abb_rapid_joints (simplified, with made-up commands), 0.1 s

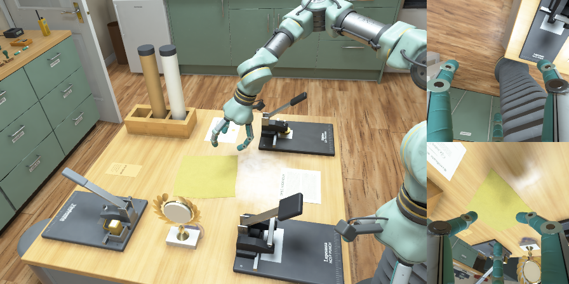R joints 17 100 -36 110 -125 67 120, 386 -589 138, 30 -20 -93, 42 90 -6, 76, tips 0 -49 147, 39 22 147, -39 22 147. L joints 106 12 -93 97 -108 107 -40, 453 -10 268, 0 0 -100, 0 -100 0, 142, tips 0 82 147, 71 -41 147, -71 -41 147. Torso joints 480. Camera 795 100 756, -37 -70 -61, -85 52 -8
T_ROB_R: MoveAbsJ [17.4,99.7,-35.5,110.3,-124.8,67.0,120.3], v10, fine, tool0;
T_ROB_R: g_MoveTo 76.0;
T_ROB_R: Set_thumb [0.0,-48.6,146.8];
T_ROB_R: Set_index [38.7,22.3,146.9];
T_ROB_R: Set_middle [-38.7,22.5,146.9];
T_ROB_L: MoveAbsJ [106.4,12.4,-93.4,96.7,-108.3,107.1,-40.4], v10, fine, tool0;
T_ROB_L: g_MoveTo 142.1;
T_ROB_L: Set_thumb [0.0,82.0,146.6];
T_ROB_L: Set_index [71.1,-41.0,146.5];
T_ROB_L: Set_middle [-71.1,-41.0,146.5];
Set_torso [480.0];

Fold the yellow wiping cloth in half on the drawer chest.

T_ROB_R: MoveAbsJ [18.2,96.4,-37.9,103.2,-125.3,63.2,128.7], v300, fine, tool0;
T_ROB_R: g_MoveTo 64.1;
T_ROB_R: Set_thumb [0.0,-42.6,145.8];
T_ROB_R: Set_index [27.7,16.3,144.9];
T_ROB_R: Set_middle [-27.7,16.5,144.9];
